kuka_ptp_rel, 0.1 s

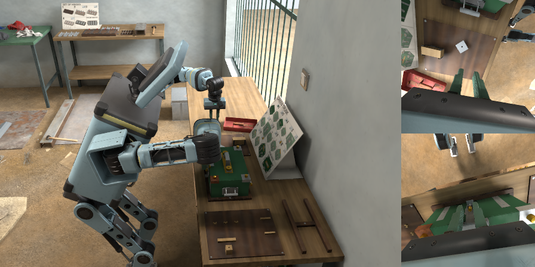R joints 130 11 -106 109 -82 73 -87, 389 10 98, -1 0 -100, -5 100 0, 22. L joints 125 64 -90 115 -84 95 -35, 451 318 173, 0 0 -100, -100 -6 0, 22. Torso joints 402. Base. Camera 352 -1317 1089, 1 85 -52, 100 -2 0

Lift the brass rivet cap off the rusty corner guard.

R: PTP_REL {A1 2.40, A2 2.38, A3 0.74, A4 1.86, A5 1.55, A6 0.62, A7 4.00}
L: PTP_REL {A1 0.30, A2 -0.06, A3 0.19, A4 -0.04, A5 0.19, A6 0.27, A7 0.05}
SET_torso({t1 -1.9})
